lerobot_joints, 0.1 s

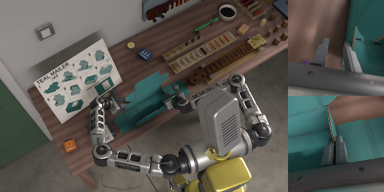R joints 82 12 -101 107 -153 78 93, 484 55 31, 74 18 -65, 23 -97 0, 2. L joints 88 64 -102 77 -41 62 -81, 510 290 47, 16 -70 -70, -97 -23 1, 30. Torso joints 333. Base. Camera -226 448 1638, 42 -15 -90, -33 -94 1
{"right_j1.pos": 81.7, "right_j2.pos": 12.0, "right_j3.pos": -101.5, "right_j4.pos": 106.7, "right_j5.pos": -152.5, "right_j6.pos": 78.3, "right_j7.pos": 93.3, "right_grip.pos": 2, "left_j1.pos": 88.3, "left_j2.pos": 63.8, "left_j3.pos": -102.1, "left_j4.pos": 77.4, "left_j5.pos": -40.8, "left_j6.pos": 61.7, "left_j7.pos": -80.8, "left_grip.pos": 27, "t1.pos": 333.5, "forward.pos": 0.0, "left.pos": 0.0, "turn_left.pos": 0.0}

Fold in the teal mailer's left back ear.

{"right_j1.pos": 81.8, "right_j2.pos": 11.9, "right_j3.pos": -101.4, "right_j4.pos": 106.7, "right_j5.pos": -152.4, "right_j6.pos": 78.4, "right_j7.pos": 93.2, "right_grip.pos": 0, "left_j1.pos": 88.0, "left_j2.pos": 68.0, "left_j3.pos": -103.7, "left_j4.pos": 84.1, "left_j5.pos": -36.3, "left_j6.pos": 57.5, "left_j7.pos": -83.8, "left_grip.pos": 38, "t1.pos": 331.8, "forward.pos": 0.1, "left.pos": 0.0, "turn_left.pos": 0.0}
